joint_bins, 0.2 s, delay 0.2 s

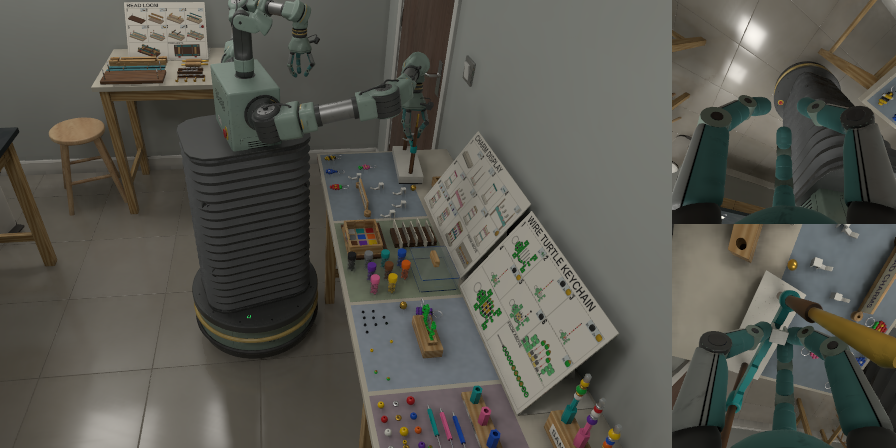R joints 104 24 -97 72 -134 136 17, 567 -209 974, -9 -24 -97, -93 36 0, 12, tips 0 -23 148, 9 5 147, -7 5 147. L joints 149 64 -125 128 157 -113 -127, 328 318 1036, 0 0 -100, 76 -65 0, 32, tips 0 24 146, 21 -12 147, -21 -12 147. Torso joints 277. Base. Camera -359 -1689 1867, 32 73 -61, 93 -38 3

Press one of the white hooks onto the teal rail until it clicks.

125 128 131 123 128 129 140 0 128 128 128 128 128 128 128 128 128 128 128 128 128 128 128 128 58 128 128 128 128 128 128 128 128 128 128 128 128 128
